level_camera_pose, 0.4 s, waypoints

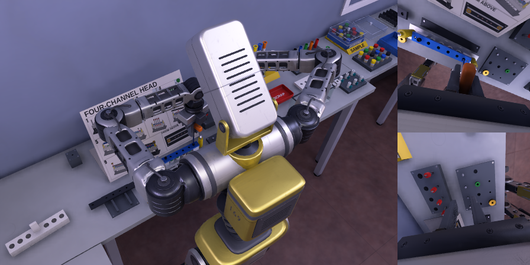R 183 1044 1051, 0 100 0, 56 0 -83, 27. L 11 1023 877, 1 100 0, 69 0 73, 15. Base. Camera 1216, 2 76 65, 100 -3 0
R546761513500600500556500417027 L503756469501600500569500573015 B500500500

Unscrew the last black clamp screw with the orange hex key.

L503756469500600500481500598000
